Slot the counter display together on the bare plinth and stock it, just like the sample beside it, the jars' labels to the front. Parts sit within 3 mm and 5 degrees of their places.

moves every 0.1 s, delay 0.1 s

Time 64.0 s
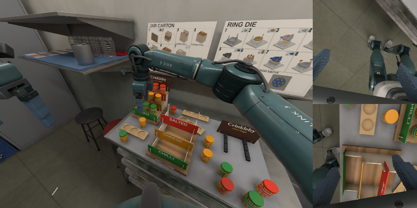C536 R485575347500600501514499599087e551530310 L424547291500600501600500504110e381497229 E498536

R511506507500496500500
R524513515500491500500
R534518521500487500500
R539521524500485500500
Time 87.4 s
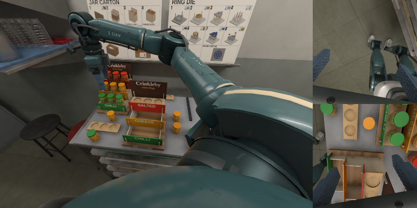C542 R442566355500600501484498599087e514526343 L401544226500600501572499569110e409495151 E457542

R525523533500526501500
R526524535500527501500
R527525535500527501500
R527525534501527502500
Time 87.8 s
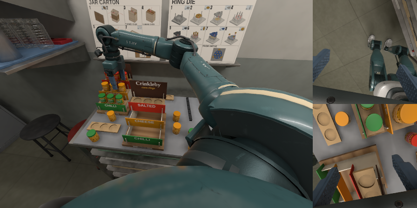C542 R452577370498600502523499597087e524532346 L401544226500600501572499569110e409495151 E457542

R528526534501527501500
R529526533500526501500
R531528531500526501500
R533530526501525501500
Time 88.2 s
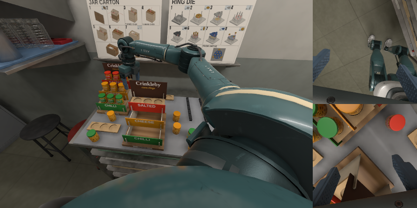C542 R465588385497600503560500580087e533537348 L401544226500600501572499569110e409495151 E457542

R534532521502524501500
R535535517502523501500
R536538515503523501500
R536537516502523501500
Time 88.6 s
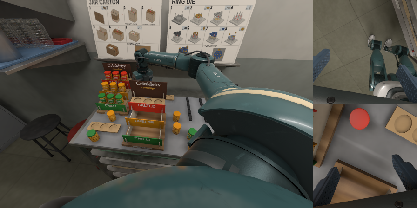C542 R480603394496600506585500553087e543543348 L401544226500600501572499569110e409495151 E457542

R537534519501523500500
R537530523501523500500
R537528526501523500500
R534525527501521500500
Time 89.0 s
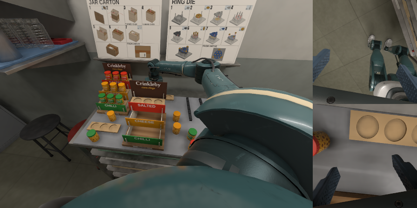C542 R496618403498600509598500519087e551549347 L401544226500600501572499569110e409495151 E457542

R530521525500519500500
R523516519500515500500
R517512513501510500500
R508506507501505500500
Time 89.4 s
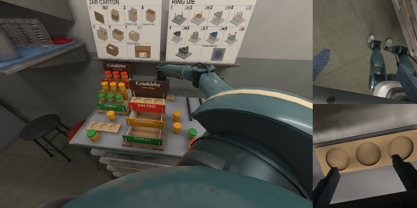C542 R509627413500600509600500493087e549553347 L401544226500600501572500569110e409495151 E457542

R503501502
hold
hold
hold
R500508501
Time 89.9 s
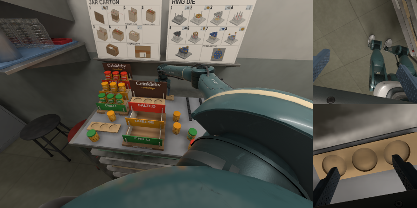C542 R510628414501600510600500490087e548554347 L401544226500600501572500569110e409495151 E457542

R500515502
R499515502
R500511501
R500506501
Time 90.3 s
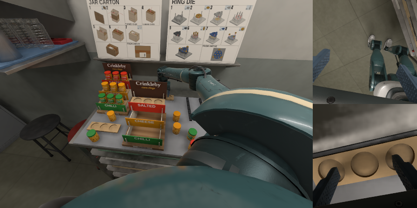C542 R510633415501600509600500490087e545557346 L401544226500600501572500569110e409495151 E457542

hold
hold
hold
R500500500500500500482
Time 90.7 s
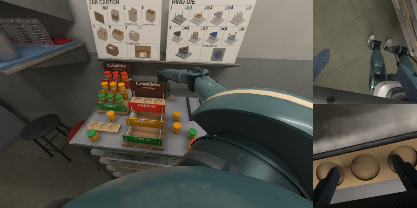C542 R510634415501600510600500490087e544557346 L401544226500600501572500569110e409495151 E457542

hold
hold
hold
hold
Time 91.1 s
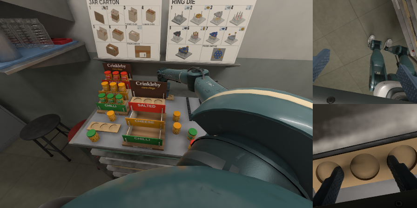C542 R510634415501600510600500490073e544557346 L401544226500600501572500569110e409495151 E457542

hold
R500494497500500500495
R498483493
R496473484501501500500e526480501
R493466473
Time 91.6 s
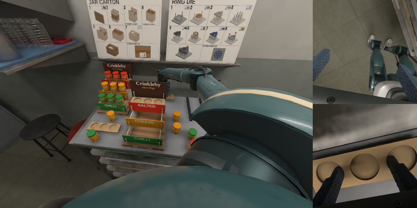C542 R509631413501600510600500490073e548555346 L401544226500600501572500569110e409495151 E457542

R491462464500501500500
R489458461
R489454463499501500500
R489448469
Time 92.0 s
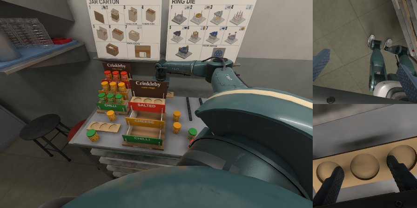C542 R506614399501599512599501489072e562546345 L401543226500600501572500569110e409494151 E457542

R490444475
R490441480
R490441481498500500500
R489441480
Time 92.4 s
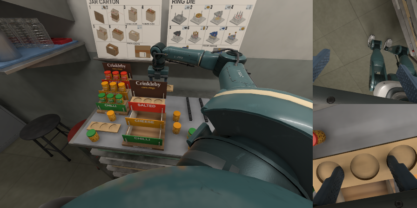C542 R502590388501599511599501488072e567539343 L401543226500600501572500569110e409494151 E457542

R489446478499499500500e494483501
R489456475e493483501
R488469468
R487484457
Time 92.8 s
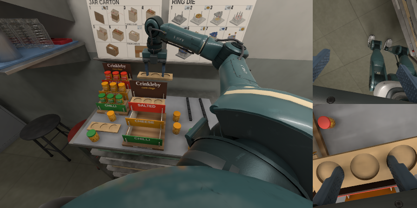C542 R497567378501599510599501488072e564533344 L401544226500600501572500569110e409494151 E457542

R486499450500499500500
R485516449
R485531453499500500500
R486542458
